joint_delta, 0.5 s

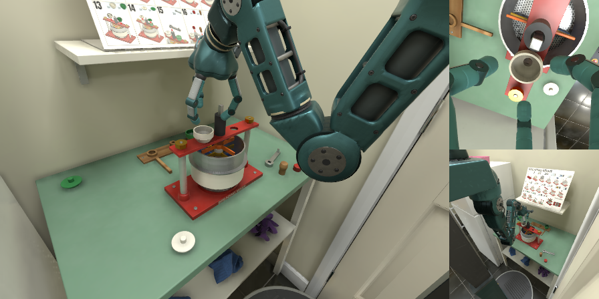R joints -31 7 141 -25 -102 -161, 399 129 1048, 17 2 -99, -98 6 -17, 65, tips 0 -41 152, 35 20 152, -36 21 153. Torso joints 759. Base. Camera 1 360 1237, 68 -50 -53, -55 -83 6

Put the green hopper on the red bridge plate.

R625495486526577504503t500499500i502500500m499501500 B500500500
